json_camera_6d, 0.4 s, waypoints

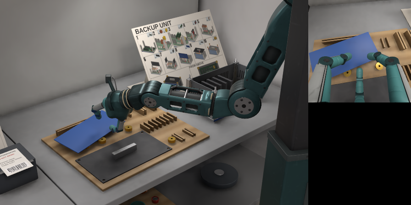R -150 52 1500, -35 40 85, 93 23 28, 46, tips 0 -32 153, 27 16 152, -27 16 153. Base. Camera 816, -1 -89 -46
{"arm": {"position": [-0.150, 0.052, 1.500], "rotation": [0.081, -0.889, 0.451, 0.933, 0.227, 0.281], "gripper": 0.046, "thumb": [0.000, -0.032, 0.153], "index": [0.027, 0.016, 0.152], "middle": [-0.027, 0.016, 0.153]}, "base": [0.000, 0.000, 0.000]}

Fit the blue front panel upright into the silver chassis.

{"arm": {"position": [-0.150, 0.078, 1.513], "rotation": [0.080, -0.889, 0.451, 0.932, 0.227, 0.281], "gripper": 0.046, "thumb": [0.000, -0.032, 0.153], "index": [0.027, 0.015, 0.152], "middle": [-0.026, 0.015, 0.153]}, "base": [0.000, 0.000, 0.000]}
